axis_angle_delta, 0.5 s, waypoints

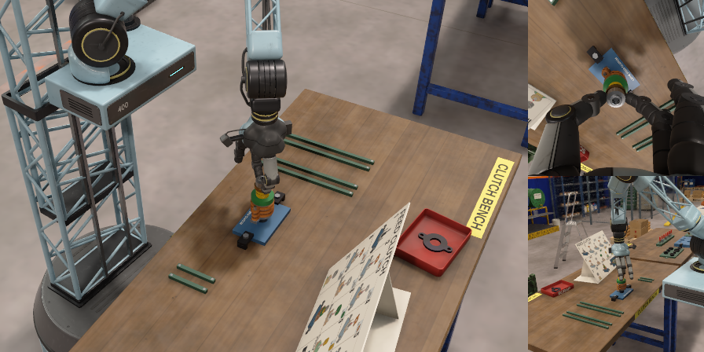R 560 0 146, -1 0 -100, -81 59 1, 29, tips 0 -27 176, 30 95 177, 0 25 178, -30 95 176. Base. Camera 1298 -1073 1256, -43 63 -65, 82 58 1

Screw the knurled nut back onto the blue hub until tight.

position: -0.1 0.0 0.2; rotation: 0.00 0.00 1.00 21.6; gripper: 3.5; thumb: 0.0 -0.4 0.0; index: 0.0 0.0 0.0; middle: 0.0 0.3 0.0; ring: 0.0 0.0 0.0
base: 0.0 0.0 0.0
